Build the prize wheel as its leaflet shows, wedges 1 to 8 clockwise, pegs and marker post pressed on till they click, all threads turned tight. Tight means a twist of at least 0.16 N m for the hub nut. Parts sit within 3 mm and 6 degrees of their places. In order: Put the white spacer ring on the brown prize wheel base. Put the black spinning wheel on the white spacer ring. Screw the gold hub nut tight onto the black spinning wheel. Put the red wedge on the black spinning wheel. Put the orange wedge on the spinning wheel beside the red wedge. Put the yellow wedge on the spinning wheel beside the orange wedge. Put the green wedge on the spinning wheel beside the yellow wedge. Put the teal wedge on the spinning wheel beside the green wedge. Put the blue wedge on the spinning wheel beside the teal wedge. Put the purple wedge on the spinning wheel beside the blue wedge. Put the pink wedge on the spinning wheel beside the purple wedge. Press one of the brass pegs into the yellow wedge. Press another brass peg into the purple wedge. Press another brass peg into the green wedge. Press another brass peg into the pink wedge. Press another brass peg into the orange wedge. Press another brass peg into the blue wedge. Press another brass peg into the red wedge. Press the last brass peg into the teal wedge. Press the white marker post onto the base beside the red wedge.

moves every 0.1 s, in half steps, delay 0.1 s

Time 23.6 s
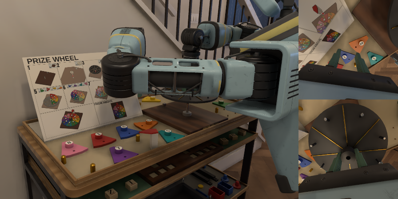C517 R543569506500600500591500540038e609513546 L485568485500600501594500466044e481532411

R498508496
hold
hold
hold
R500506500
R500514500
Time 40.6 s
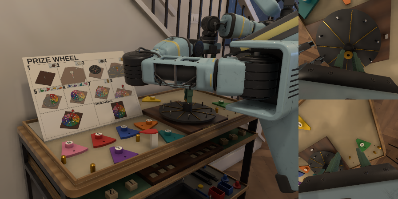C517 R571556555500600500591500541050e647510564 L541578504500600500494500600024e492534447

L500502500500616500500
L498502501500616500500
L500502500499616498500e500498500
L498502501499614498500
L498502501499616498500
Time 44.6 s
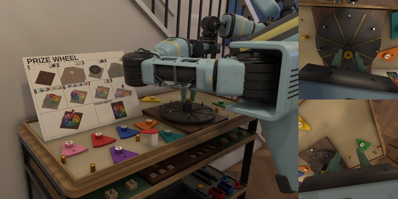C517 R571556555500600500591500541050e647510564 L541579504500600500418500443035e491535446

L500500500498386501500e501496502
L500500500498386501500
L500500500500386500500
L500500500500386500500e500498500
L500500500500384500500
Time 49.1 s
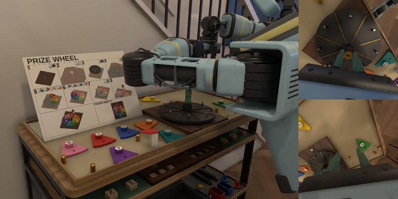C517 R571556555500600500591500541050e647510564 L541579504500600500464501407025e491535446

L498502501498614501500
L498502501500614500500e499496498
L498502501500614500500
L498502501500616500500
L498502501500606500500
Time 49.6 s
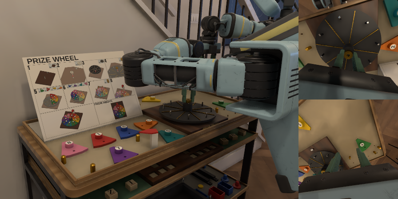C517 R571556555500600500591500541050e647510564 L541579504500600500401500488025e491535446

L498500501500590500500
L499500503500562500500
L499500503500528500500
L498500501500506500500
hold
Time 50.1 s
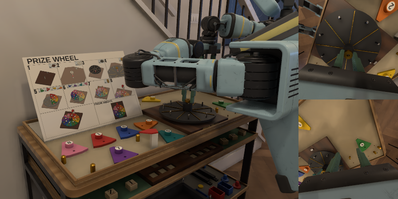C517 R571556555500600500591500541050e647510564 L541579504500600500416500554025e492536447

hold
L499500503500498500510
hold
hold
L500500500500500500500
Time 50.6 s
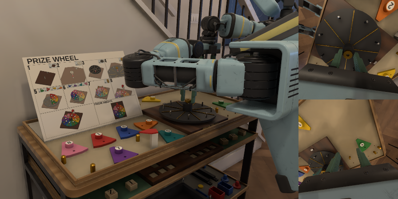C517 R571556555500600500591500541050e647510564 L541579504500600500416500554035e492536447

L502500499500484500500e500492500
L502500499500454500500
L500500500500424500500
L499500498500400500500
L500500500500388500500e500496500
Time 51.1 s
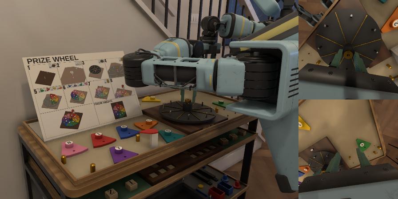C517 R571556555500600500591500541050e647510564 L541579504500600500401500515035e492535447

L500500500500386500500
L500500500500386500500
L500500500498384501500
L500500500498386501500e502496504
L500500500501386502500
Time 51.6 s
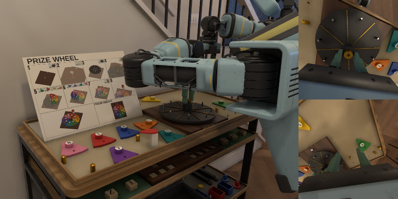C517 R571556555500600500591500541050e647510564 L541579504500600500440500420035e492536447

L500500500501384502500
L500500500500384500500e500498500
L500500500500386500500
L500500500500386500500
L500500500500386500500e500498500
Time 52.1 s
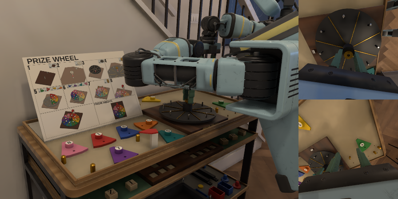C517 R571556555500600500591500541050e647510564 L541579504500600500543500410035e492535447

L500500500500386500500
L500500500500384500500
L500500500500386500500e501496502
L500500500500386500500
L500500500500386500500
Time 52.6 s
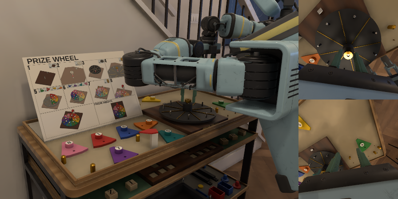C517 R571556555500600500591500541050e647510564 L541579504500600500600500496035e492535447

L500500500500386500500
L500500500500384500500e500494500
L500500500500386500500
L500500500500384500500
L500500500500386500500
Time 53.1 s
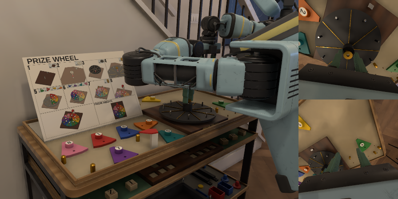C517 R571556555500600500591500541050e647510564 L541579504500600500550500586035e492534446

L500500500500386500500e500496500
L500500500500394500500
L500500500500410500500
L500500500500440500478
L500500500500472500500
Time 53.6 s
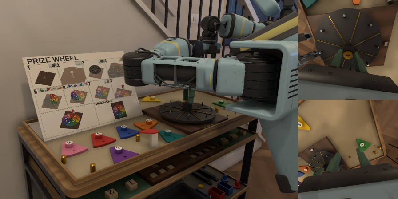C517 R571556555500600500591500541050e647510564 L541579504501600500459500591035e491535446

hold
hold
L498500501500518500500
L498500501500546500500
L498500501500576500500e500494500
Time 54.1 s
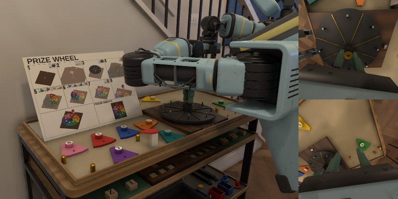C517 R571556555500600500591500541050e647510564 L541579504501600500462501593026e491535446

L498500501500600500500
L498500501500612500500
L498500501500614500500
L500500500500614500500e501498502
L500500500500614500500
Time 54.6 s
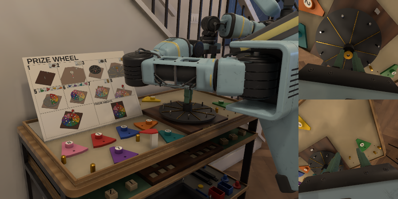C517 R571556555500600500591500541050e647510564 L541579504500600500554500584026e492535447

L500500500500616500500
L500500500499614498500
L498500501499614498500e500496500
L498500501499616498500
L498500501499614498500
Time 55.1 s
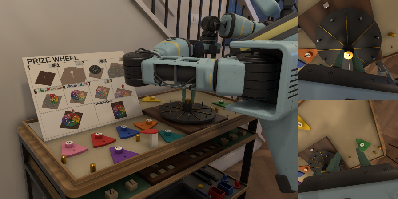C517 R571556555500600500591500541050e647510564 L541579504500600500600500491026e492535447

L500500500499614498500
L500500500499614498500e500498500
L500500500499616498500
L498500501499614498500
L498500501499614498500
